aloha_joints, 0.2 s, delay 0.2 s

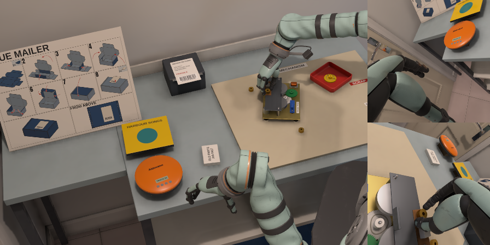R joints 18 70 -27 77 129 -69 -54, 426 -440 68, 1 0 -100, 49 87 0, 9, tips 13 24 105, 13 55 106, 5 36 61. L joints 18 -5 -19 131 43 -146 73, 392 102 193, 0 0 -100, -100 0 0, 81, tips 13 10 103, 18 -89 104, 3 -89 105. Torso joints 330. Base. Camera 84 775 1222, 33 -62 -71, -92 -39 -8
[0.321, -0.094, -0.334, 2.285, 0.746, -2.542, 1.280, 1.00, 0.013, 0.010, 0.103, 0.018, -0.089, 0.104, 0.003, -0.089, 0.105, 0.322, 1.216, -0.477, 1.352, 2.252, -1.210, -0.945, 0.11, 0.013, 0.024, 0.105, 0.013, 0.055, 0.106, 0.005, 0.036, 0.061, 0.330, 0.000, 0.000, 0.000]

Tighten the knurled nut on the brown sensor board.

[0.321, -0.094, -0.334, 2.285, 0.746, -2.542, 1.280, 1.00, 0.013, 0.010, 0.103, 0.018, -0.089, 0.104, 0.003, -0.089, 0.105, 0.315, 1.218, -0.476, 1.358, 2.244, -1.190, -0.930, 0.00, 0.014, 0.032, 0.103, 0.014, 0.045, 0.104, 0.005, 0.037, 0.062, 0.330, 0.000, 0.000, 0.000]
